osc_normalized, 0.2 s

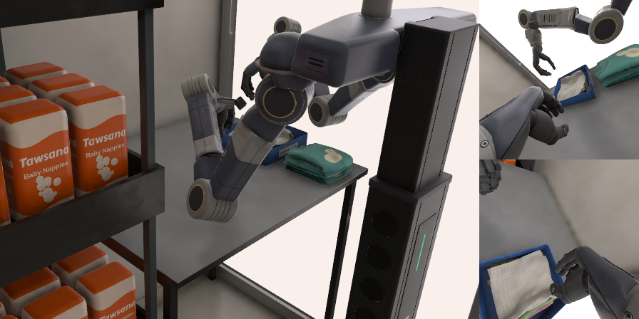R 572 -261 973, -13 -10 -99, 78 60 -17, 22, tips 15 28 125, 21 65 125, 4 65 126, -13 66 122, -28 68 109. L 457 -3 958, 12 -26 -96, -39 87 -28, 23, tips 15 -27 124, 21 -65 126, 4 -66 126, -13 -66 122, -27 -68 110. Base. Camera -556 1014 1560, 61 -66 -44, -71 -70 6

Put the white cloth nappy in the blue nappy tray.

[-0.018, 0.036, 0.005, 0.031, -0.049, -0.211, 0.54, 0.000, 0.000, 0.000, 0.000, 0.000, 0.000, 0.000, 0.000, 0.000, 0.000, 0.000, 0.000, 0.000, 0.000, 0.000, -0.004, 0.172, 0.009, -0.001, 0.003, 0.131, 0.52, 0.000, 0.000, 0.000, 0.000, 0.000, 0.000, 0.000, 0.000, 0.000, 0.000, 0.000, 0.000, 0.000, 0.000, 0.000, 0.000, 0.000, 0.000]
